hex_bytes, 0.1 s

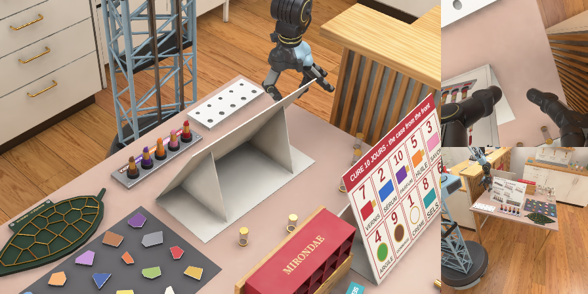R 212 1003 1315, 7 100 2, 93 -8 35, 36, tips 0 -31 176, 30 125 157, 0 29 178, -30 116 165. Base. Camera 1982, 1 68 74, 100 -2 0

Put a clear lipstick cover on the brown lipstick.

75F9308338067FD847C35800800800800800800800800800800800800800800800
